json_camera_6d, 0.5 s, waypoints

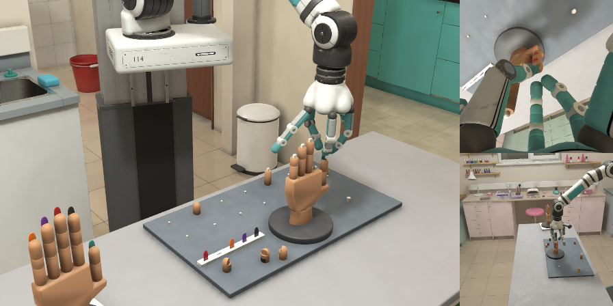R 205 -15 1191, 0 90 43, 62 34 -71, 13, tips 0 -14 147, 112 -36 129, 9 12 147, -9 12 146, -111 -36 131. Base. Camera 685, 1 -90 -43
{"arm": {"position": [0.205, -0.015, 1.191], "rotation": [0.785, -0.261, 0.562, 0.619, 0.338, -0.709], "gripper": 0.013, "thumb": [0.000, -0.014, 0.147], "index": [0.112, -0.036, 0.129], "middle": [0.009, 0.012, 0.147], "ring": [-0.009, 0.012, 0.146], "little": [-0.111, -0.036, 0.131]}, "base": [0.000, 0.000, 0.000]}

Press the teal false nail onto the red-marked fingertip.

{"arm": {"position": [0.205, -0.014, 1.191], "rotation": [0.786, -0.259, 0.561, 0.618, 0.336, -0.711], "gripper": 0.003, "thumb": [0.000, -0.009, 0.147], "index": [0.112, -0.036, 0.129], "middle": [0.006, 0.008, 0.147], "ring": [-0.005, 0.008, 0.146], "little": [-0.112, -0.036, 0.129]}, "base": [0.000, 0.000, 0.000]}
